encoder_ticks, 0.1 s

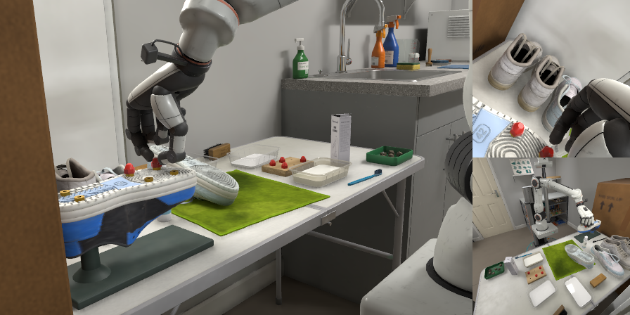R joints -36 -2 112 -47 49 43, 546 268 860, 2 -2 -100, 100 0 2, 9, tips 24 45 155, 25 88 157, 9 62 103, -14 58 88, -30 55 81. Torso joints 282. Base. Camera -112 767 1072, 66 -71 -24, -74 -67 -3
1641,2030,3325,1516,2609,2535,9,24,45,155,25,88,157,9,62,103,-14,58,88,-30,55,81,282,0,0,2048

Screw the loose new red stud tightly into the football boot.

1694,2006,3348,1704,2493,2286,8,24,44,155,25,88,157,9,61,105,-14,58,91,-30,55,83,282,0,0,2048
